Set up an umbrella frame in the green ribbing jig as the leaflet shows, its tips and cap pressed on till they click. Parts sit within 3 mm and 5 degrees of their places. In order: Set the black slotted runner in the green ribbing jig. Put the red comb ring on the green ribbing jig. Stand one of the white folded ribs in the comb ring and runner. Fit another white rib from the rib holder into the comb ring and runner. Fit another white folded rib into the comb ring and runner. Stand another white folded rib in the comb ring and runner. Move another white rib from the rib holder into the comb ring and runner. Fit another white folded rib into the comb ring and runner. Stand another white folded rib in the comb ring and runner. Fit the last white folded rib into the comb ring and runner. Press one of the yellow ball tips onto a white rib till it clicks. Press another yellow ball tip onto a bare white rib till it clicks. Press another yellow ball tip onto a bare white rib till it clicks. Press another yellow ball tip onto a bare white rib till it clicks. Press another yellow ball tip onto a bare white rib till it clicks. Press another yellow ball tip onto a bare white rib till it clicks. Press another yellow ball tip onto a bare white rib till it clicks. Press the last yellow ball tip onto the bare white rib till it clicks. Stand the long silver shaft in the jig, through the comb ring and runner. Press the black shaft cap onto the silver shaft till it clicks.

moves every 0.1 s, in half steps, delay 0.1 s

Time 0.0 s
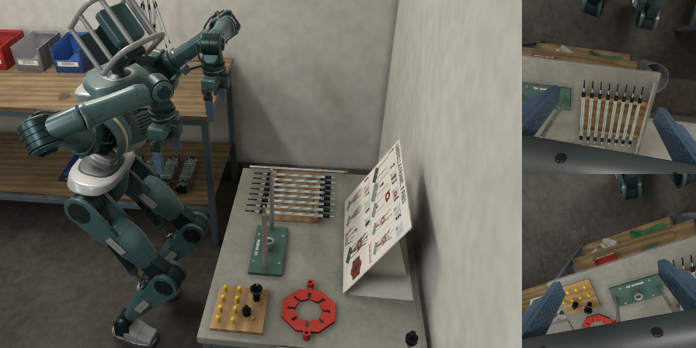C535 R432704556500600500523500597110e367661519 L460701619501600500522500597110e464659692

hold
R500496500 L500496500
R500482500e500482500 L500482500e500482500
R500464500e500464500 L500464500e500464500
R500452500e500452500 L500452500e500454500
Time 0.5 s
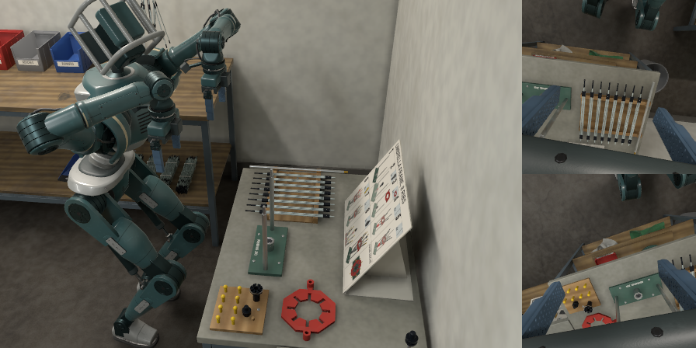C535 R432701555500600500523500597110e367660519 L460698619501600500522500597110e464658692

R500446500e500452503 L500446500e498452499
R500448500e500454503 L500448500e498454499
R500456500e500456500 L500456500e500456500
R500458500e500456500 L500458500e500456500
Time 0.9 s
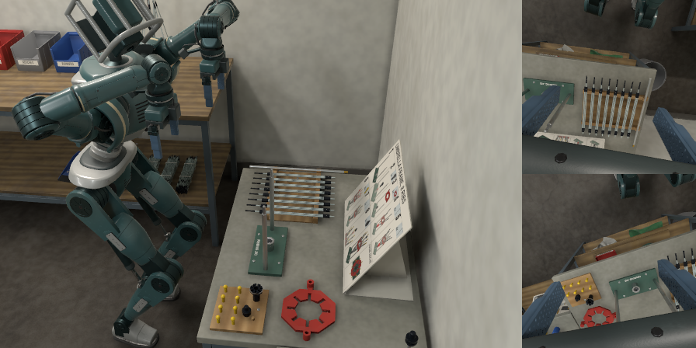C535 R432691556500600500523500597110e367650519 L460688619501600500523500597110e463648692

R500460500e500456500 L500460500e500456500
R500468500e500462497 L500468500e503462502
Re501478496 Le503478502
hold
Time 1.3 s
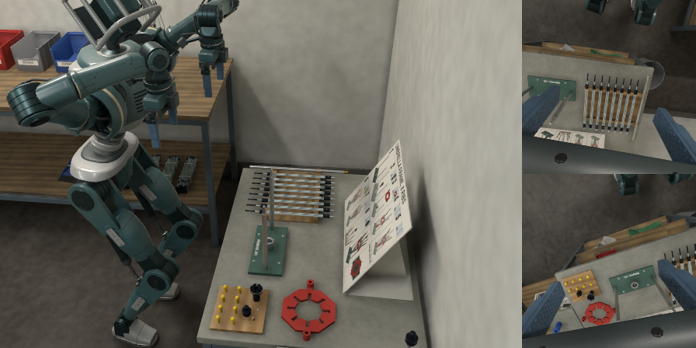C535 R432683556500600500523500597110e366641519 L460680619501600500522500597110e464639692

hold
R500498500
hold
hold
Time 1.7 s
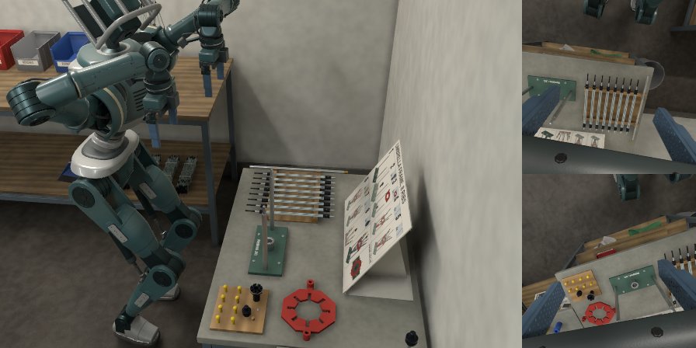C535 R432683555500600500523500597110e367640519 L460680619501600500522500597110e464638692

B501497499
B504493499
B507487498
B510481496
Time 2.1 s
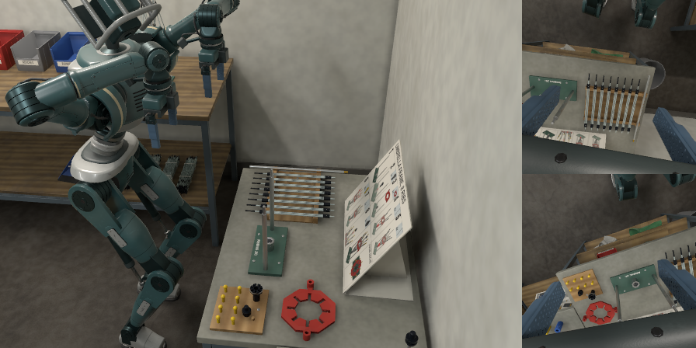C535 R432683554500600500523500597110e367640517 L460680617501600500523500597110e464638691

B512475495
B514471494
B516468494
B518465493
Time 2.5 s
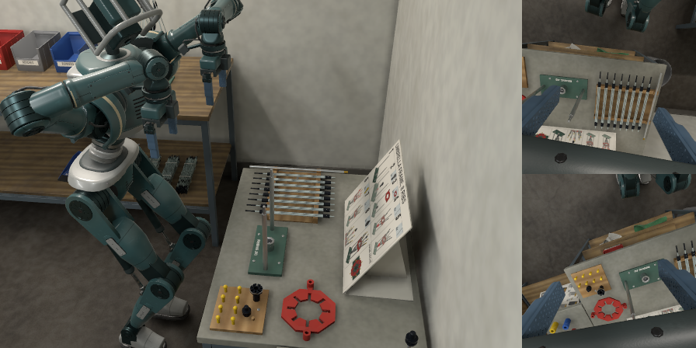C535 R433683543500600500524500597110e367640507 L462680606501600500524500597110e467638679

B519463492
B519463492
B518463493
B518464493
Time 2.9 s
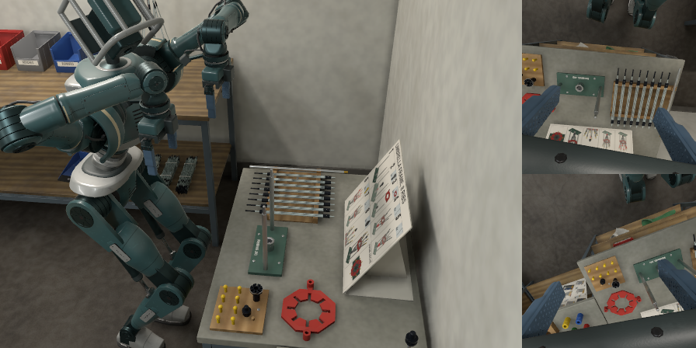C535 R435683523500600500527500596110e369640491 L466680585501600500526500596110e472638660

B517466493
B516469493
B513473495
B511478496
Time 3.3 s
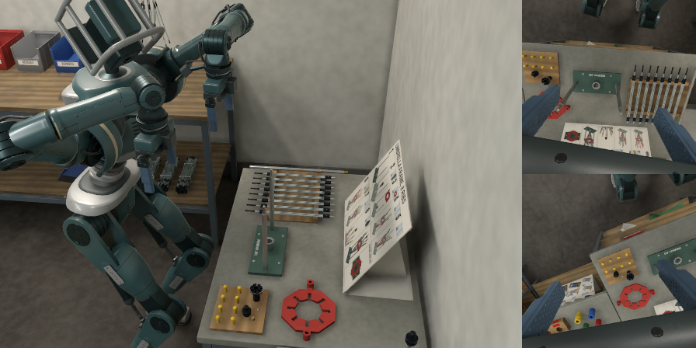C535 R436683506500600500528500596110e369640475 L468680568501600500528500596110e476638643

B509483497
B506489497
B503494499
hold
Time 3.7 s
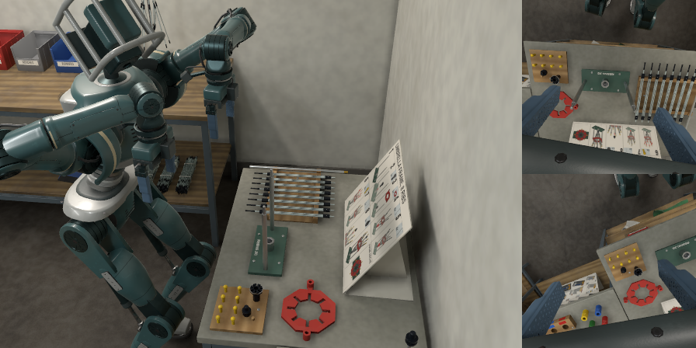C535 R437683499500600500529500596110e370640467 L469680560501600500529500596110e478638633

hold
hold
hold
hold
hold
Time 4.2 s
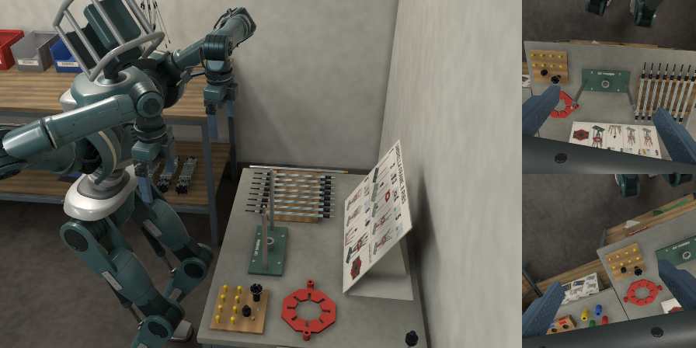C535 R437683499500600500529500596110e370640466 L469680560501600500529500596110e478638633

R501502496500502500500
R500504490500504497500
R500506483501506496500e485510497
R499508477502508494500e481514496
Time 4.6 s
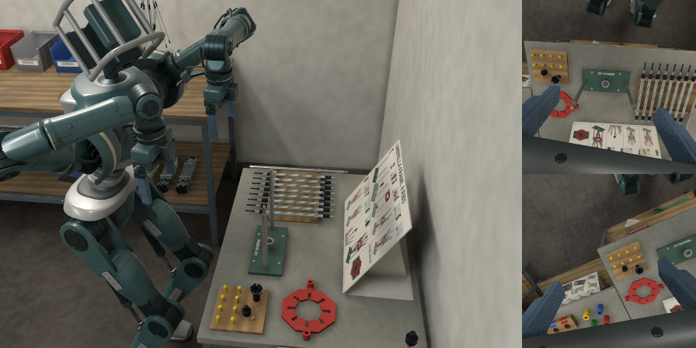C535 R437684497501600500531500595110e369641466 L469680560501600500529500596110e478638633

R500508473502512494500e479516495
R501512468502512494500e476522492
R500518463501514491500e473526493
R499522460503514490500e473534490
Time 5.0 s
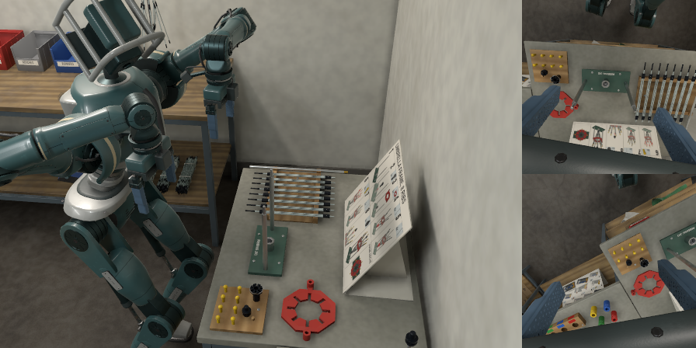C535 R437685492505600501537497593110e365644465 L469680560501600500529500596110e478638633

R502526460503516490500e474538488
R504530461504516491500e477542488
R505536462504514491500e477546488
R506540465505512489500e479552488
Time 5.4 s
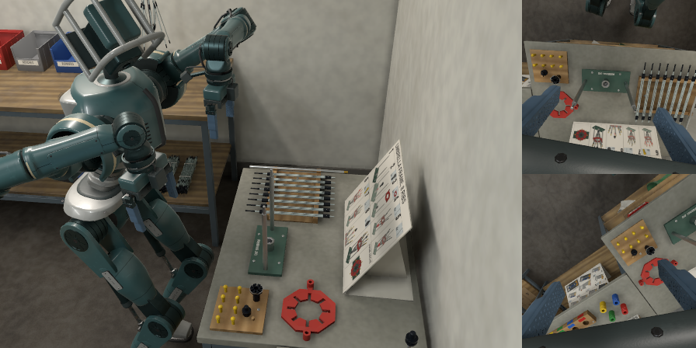C535 R437691483514599503548491587110e359652462 L469680560501600500529500596110e478638633

R509546470505510489500e488556486
R516548477505508489500e493558485
R522552484504506491500e503558485
R527554490506504492500e511558485
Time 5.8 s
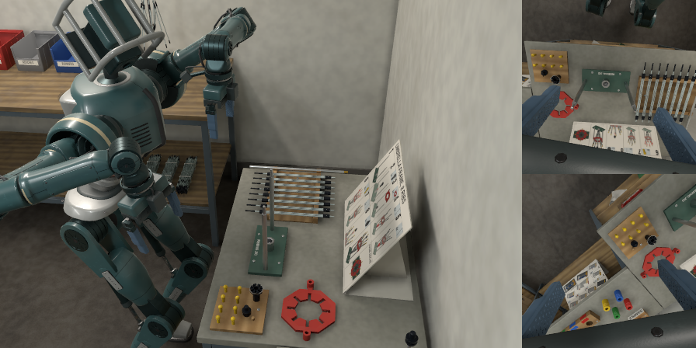C535 R440701477522597506553483583110e356664459 L469680560501600500529500596110e478638633

R533554499504500491500e518558486
R539554508503498492500e525554486
R544550517500494493500e534550487
R545548523499492492500e540546489
